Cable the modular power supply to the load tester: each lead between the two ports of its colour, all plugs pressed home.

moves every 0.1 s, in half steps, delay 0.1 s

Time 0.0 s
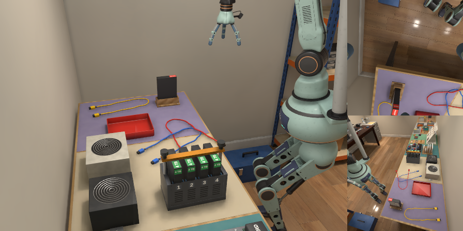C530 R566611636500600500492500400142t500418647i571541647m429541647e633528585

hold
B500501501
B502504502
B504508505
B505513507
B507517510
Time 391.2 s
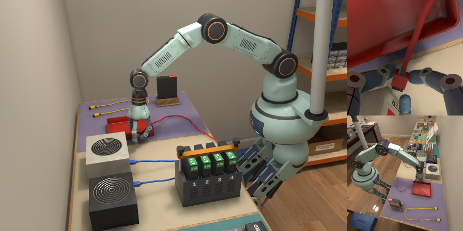C530 R462679519495598483577493436032t500479648i509509643m466520646e538574551

R500500500t500506498
Rt500496499i504502500
hold
Rt500496499
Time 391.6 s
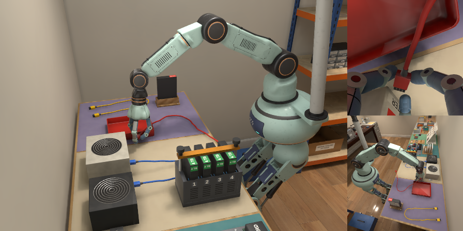C530 R462679519495598483576493436035t500478647i511510643m466520646e538574551

Rt500495499i504502499
Rt500493500i504501499
Rt500492500i507501501
Ri509502503
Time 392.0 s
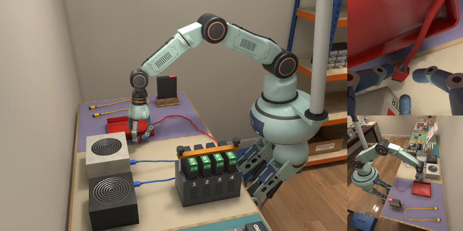C530 R462679519495598483576493436042t500472646i515512642m466520646e538574551

Ri509503503
Ri508504503
Ri506503502
hold
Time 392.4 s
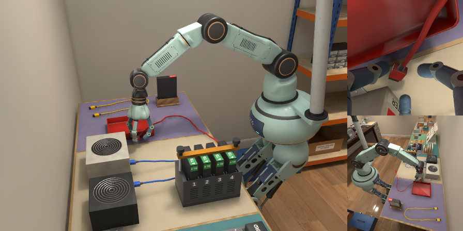C530 R462679519495598483576493436051t500468646i525515646m466520646e538574551

hold
R504488499i501500500
R506474500
R504460499
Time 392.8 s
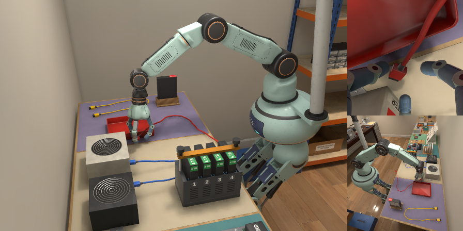C530 R463677519495598482576493436053t500468646i528516647m466520646e539572551

R500456500
R498470499
R500490500
hold
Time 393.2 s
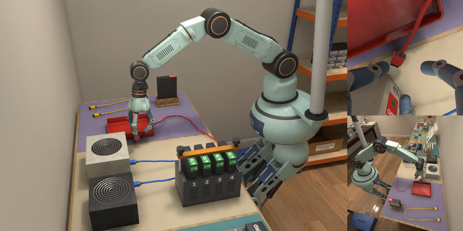C530 R463670519495598483576493436053t500468646i528516647m466520646e541569552

hold
Rt500504502i496497500m504498501
Rt500506501
Rt500514495i495497500m504498501
Rt500515494i496498500m505497500
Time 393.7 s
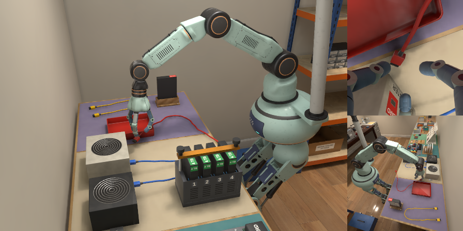C530 R463670519495598483576493436046t500472647i525514647m469518647e540569552

Rt500515494m505497500
Rt500514493m506497500
Rt500513492m506497500
Rt500513491m505497499
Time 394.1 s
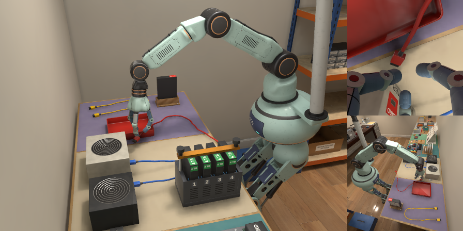C530 R463670519495598483576493436027t500491639i522513647m474515647e540569552

Rt500510493
Rt500509494
Rt500508495m501499500
Rt500507496
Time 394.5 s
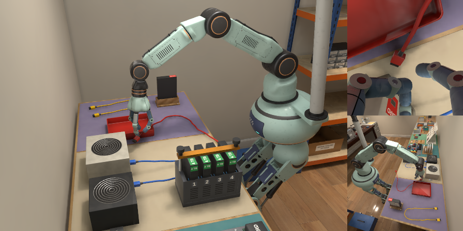C530 R463670519495598483576493436020t500504630i522512647m478513646e540569552

R500500500500502500500t500507495
R499500504501516498500t500509490
R500500506501534496500t500509492
R499500508502548494500t500508492
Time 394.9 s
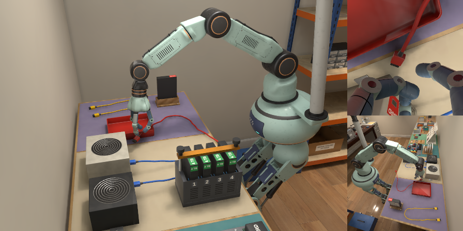C530 R463670519494598483571492430026t500514622i522512647m479512647e541569552

R501500509501558492500t500508492
R501502511501564492500t500508491
R501502511501566492500t500506492
R501502509499566491500t500504494
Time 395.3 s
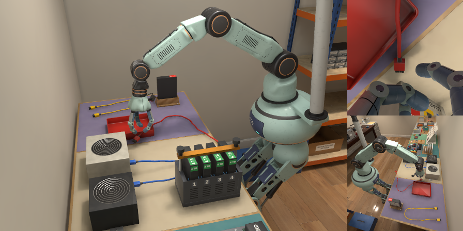C530 R463670522493599487533490406033t500524612i522512647m479512647e541568552

R501502509496566492500t500502496
R501502509496566492500t500501497
R501500509496564492500t500501497
R499500508496560494500t500501497
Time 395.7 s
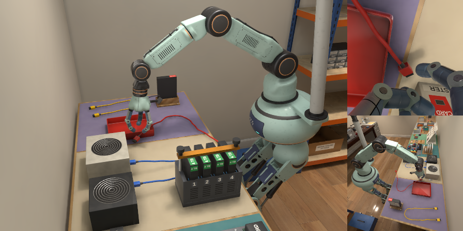C530 R463670524493599489483488402035t500527606i522512647m479512647e541568552

R500500506496556494500t500501497
R500500506495544496500t500500497
R498502506497532497500t500500497
R499500504498518499500t500500497
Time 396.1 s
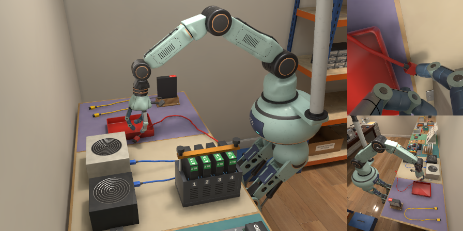C530 R463670525492599488448486416035t500528603i522512647m479512647e541567553

Rt500501499
hold
Rt500501502
R500504500
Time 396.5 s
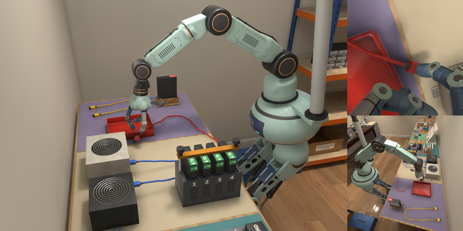C530 R463670525492599488444485419036t500528601i522512647m479512647e542567553

R500516500t500500501
R500528500497498501500
R500532500
R502532501497500501500
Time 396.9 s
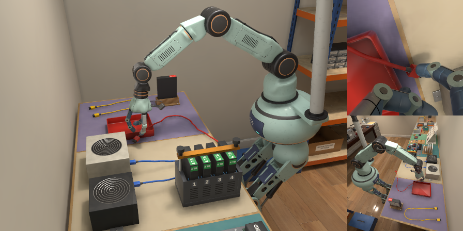C530 R463675525491599487444484418036t500528603i522512647m479512647e540569553

R500526500497500501500
R500520500
R500512500
hold
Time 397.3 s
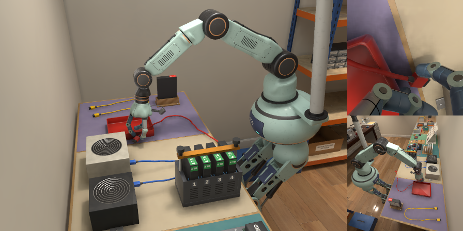C530 R463680525491599486445483418036t500529602i522512647m479512647e539571553

hold
hold
Ri492495500m508495500
Ri487493500m513493500
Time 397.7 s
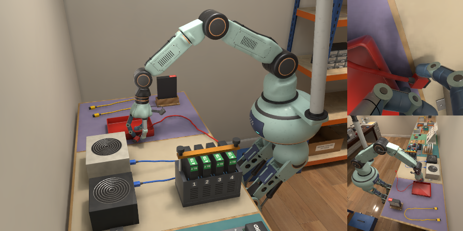C530 R463680525491599486445483419034t500528602i521512647m480512647e539571553

Ri488493500
Ri491495499m508495499
Rm504497499
Ri493497498m506497498
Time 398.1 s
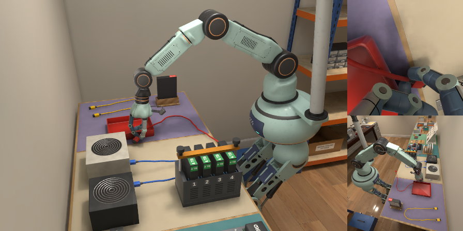C530 R463680525491599486445483419019t500529602i511506647m489505647e539571553

Ri491497497m509497497
Ri490496497m511498497
Ri488497495m513498495
Ri487498494m514499494
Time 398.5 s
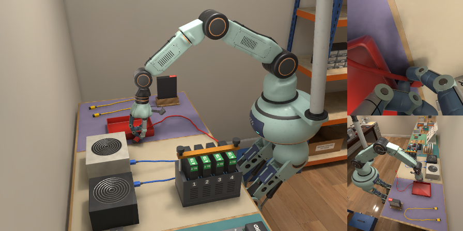C530 R463680525491599486445483419018t500528602i510504648m490504648e539571553

Ri486498492m515500492
hold
Ri493498496m507498496
Ri487496492m512497492
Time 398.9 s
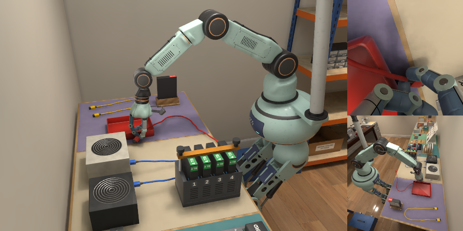C530 R463680525491599486445483419017t500528603i510504647m490504647e539571553

Ri482494489m517495489
Ri478494485m522495486
Ri474494483m527495483
Ri473496483m528499483
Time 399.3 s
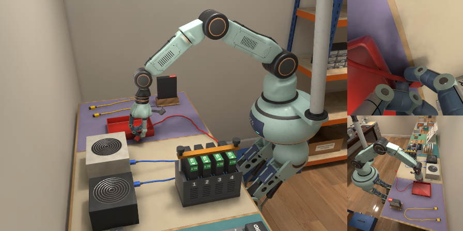C530 R463680525491599486445483419016t500528602i509501645m490501645e539571553

hold
hold
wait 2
R501482496499506504500
R505466491498512508500
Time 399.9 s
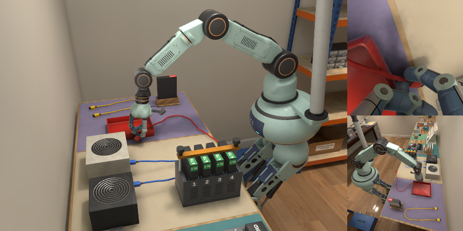C530 R463679525489598486443482420015t500528603i509502645m490502645e540569553

R511468480494520511500
R514482471493528515500
R516492463494532517500
R517498461496532518500
